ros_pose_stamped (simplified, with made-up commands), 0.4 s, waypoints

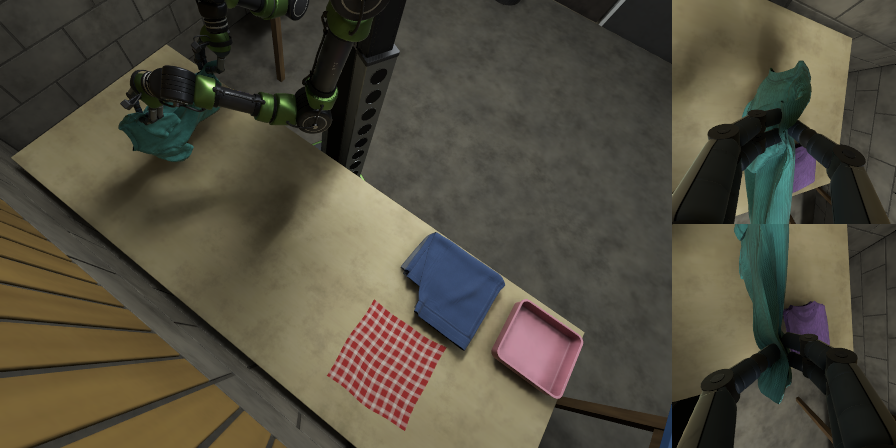R 368 -121 306, 44 -23 -87, 38 -82 42, 1, tips 0 -11 145, 12 6 147, -12 8 147. L 588 -18 306, 45 -23 -87, 38 -82 42, 2, tips 0 11 146, 12 -8 147, -12 -7 146. Base. Camera 436 755 1113, -23 -28 -93, -89 45 8
right_pose: {position: {x: 0.3684, y: -0.1205, z: 0.3064}, orientation: {x: 0.936, y: 0.241, z: 0.192, w: 0.173}}
right_gripper: {position: 0.0012}
right_thumb: {thumb_x: 0.0000, thumb_y: -0.0111, thumb_z: 0.1448}
right_index: {index_x: 0.0115, index_y: 0.0064, index_z: 0.1468}
right_middle: {middle_x: -0.0115, middle_y: 0.0079, middle_z: 0.1466}
left_pose: {position: {x: 0.5878, y: -0.0184, z: 0.3058}, orientation: {x: 0.935, y: 0.241, z: 0.194, w: 0.172}}
left_gripper: {position: 0.0015}
left_thumb: {thumb_x: 0.0000, thumb_y: 0.0110, thumb_z: 0.1456}
left_index: {index_x: 0.0115, index_y: -0.0081, index_z: 0.1465}
left_middle: {middle_x: -0.0115, middle_y: -0.0072, middle_z: 0.1459}
base: {forward: 0.0000, left: 0.0000, turn_left: 0.000}

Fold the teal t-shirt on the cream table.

right_pose: {position: {x: 0.3502, y: -0.0811, z: 0.3084}, orientation: {x: 0.947, y: 0.234, z: 0.184, w: 0.119}}
right_gripper: {position: 0.0000}
right_thumb: {thumb_x: 0.0000, thumb_y: 0.0118, thumb_z: 0.1329}
right_index: {index_x: 0.0115, index_y: -0.0130, index_z: 0.1372}
right_middle: {middle_x: -0.0115, middle_y: -0.0094, middle_z: 0.1382}
left_pose: {position: {x: 0.5694, y: 0.0208, z: 0.3084}, orientation: {x: 0.946, y: 0.237, z: 0.185, w: 0.119}}
left_gripper: {position: 0.0000}
left_thumb: {thumb_x: 0.0000, thumb_y: -0.0142, thumb_z: 0.1319}
left_index: {index_x: 0.0115, index_y: 0.0116, index_z: 0.1369}
left_middle: {middle_x: -0.0115, middle_y: 0.0111, middle_z: 0.1368}
base: {forward: 0.0000, left: -0.0001, turn_left: 0.000}
